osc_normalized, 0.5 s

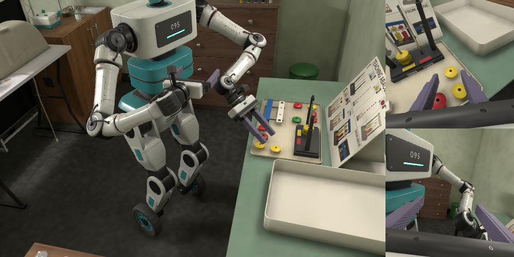R 345 -99 1110, -34 94 -7, 94 35 3, 128. L 578 15 854, 79 0 -61, 0 -100 0, 54. Base. Camera 1070 -919 1645, -56 59 -58, 75 65 -6

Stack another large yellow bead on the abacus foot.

[0.000, 0.000, 0.000, 0.000, 0.000, 0.000, -1.00, 0.204, -0.014, -0.151, 0.000, 0.000, 0.000, 0.15, 0.000, 0.000, 0.000]
